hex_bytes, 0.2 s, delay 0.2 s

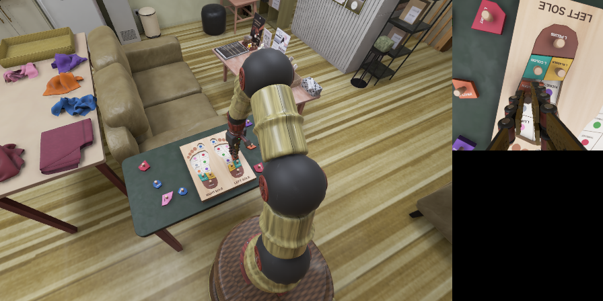R 48 896 596, 0 100 0, -76 0 -66, 11. Base. Camera 967, 0 83 56, 100 0 0

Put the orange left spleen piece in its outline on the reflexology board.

7FF80082C800800800F1D800800800
